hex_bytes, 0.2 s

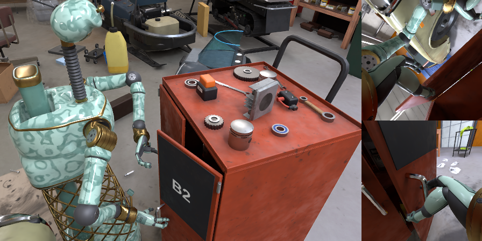R -72 961 635, 51 61 60, 76 1 -65, 72, tips 12 -4 104, 19 80 107, 3 81 106. L -83 687 686, 80 0 -60, 60 0 80, 56, tips 13 -5 105, 18 -74 106, 4 -73 105. Camera 1502, 1 59 81, 100 -2 0

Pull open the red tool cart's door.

7E17F97288008008001508008008008008008008008008007FE7E28DD8008008004CD800800800800800800800800800
